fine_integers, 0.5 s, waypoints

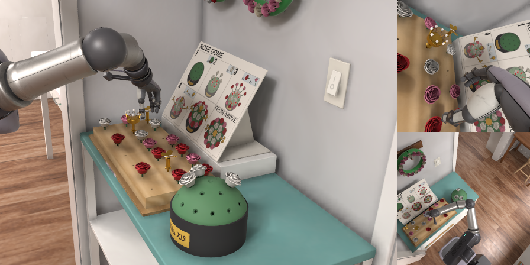R 494 -4 1017, 1 -13 -99, 75 66 -8, 62, tips 12 1 105, 20 76 105, 5 76 105, -8 34 55. Base. Camera 35 -1230 1503, 42 82 -39, 89 -45 3
49441,-378,101720,12632,28060,-1804,6223,1216,149,10462,2008,7643,10517,525,7621,10493,-833,3374,5501,0,0,0

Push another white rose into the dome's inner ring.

49820,7927,95236,15608,27279,-58,6201,1231,121,10455,2002,7602,10516,522,7637,10495,-835,3385,5488,3,-2,-1
